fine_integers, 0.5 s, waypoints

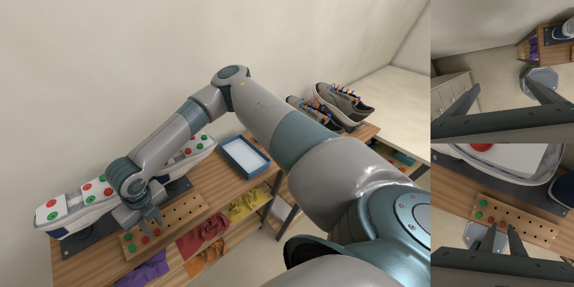R 438 -23 57, 0 0 -100, 27 -96 0, 31. L 427 533 296, 0 0 -100, 0 -100 0, 128. Base. Head -33 44. Camera 123 -43 656, 60 -40 -69, -55 -83 0
43760,-2296,5676,31125,4237,-7,3059,42686,53337,29559,31399,12,-31,12800,0,0,0,-5843,7616

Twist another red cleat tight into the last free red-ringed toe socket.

43638,-2540,2496,31074,4513,-11,3059,42708,53356,29543,31407,11,-36,12800,-5,-17,1,-5839,7617
